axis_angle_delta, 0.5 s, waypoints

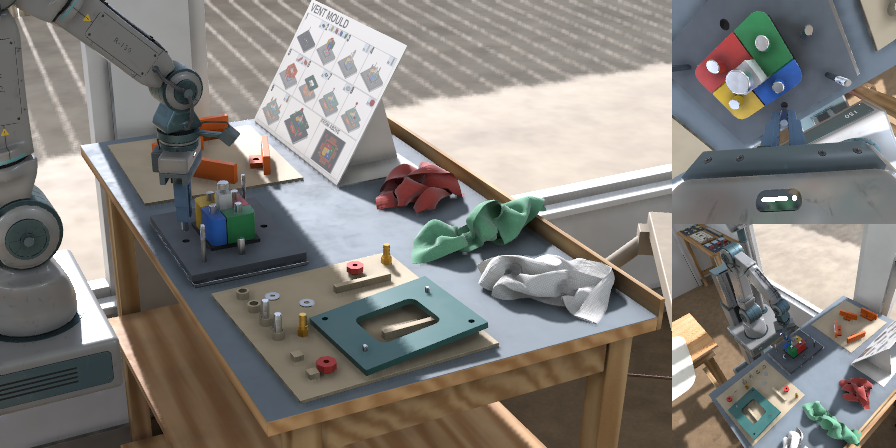R 336 48 924, 0 1 -100, -50 -86 -1, 11. Base. Camera -124 -1539 1674, 38 82 -43, 91 -43 0

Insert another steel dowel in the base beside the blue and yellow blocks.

position: 0.0 -0.1 -1.9; gripper: 0.0
base: 0.0 0.0 0.0
